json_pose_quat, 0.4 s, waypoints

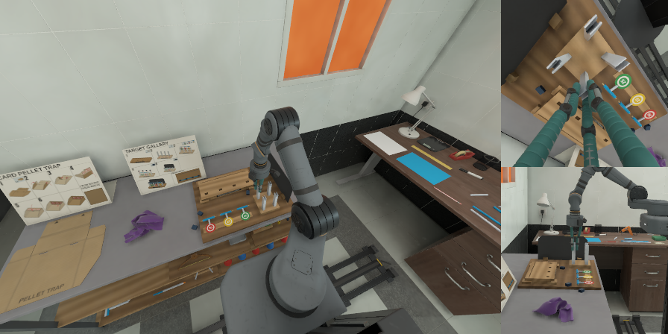R 536 -92 136, 0 0 -100, -100 -2 0, 17. Base. Camera 15 142 920, 64 -23 -73, -34 -94 0
{"arm": {"position": [0.536, -0.092, 0.136], "rotation": [0.000, -0.714, 0.700, 0.000], "gripper": 0.017}, "base": [0.000, 0.000, 0.000]}

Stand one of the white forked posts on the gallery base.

{"arm": {"position": [0.539, -0.083, 0.166], "rotation": [-0.001, -0.714, 0.700, 0.001], "gripper": 0.000}, "base": [0.000, 0.001, 0.000]}
